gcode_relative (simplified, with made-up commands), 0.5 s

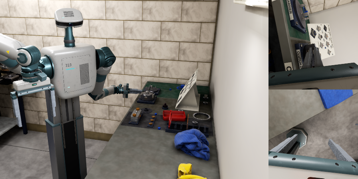R 465 -381 415, 0 0 -100, 0 -100 0, 128. L -178 790 66, 64 77 -7, 10 1 99, 7. Base. Camera 1428 -695 880, -71 62 -34, 66 75 1

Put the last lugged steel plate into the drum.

T2 G91 G1 X-29.7 Y-2.1 Z64.6 A8.1 B2.8 C-8.4 S17.3
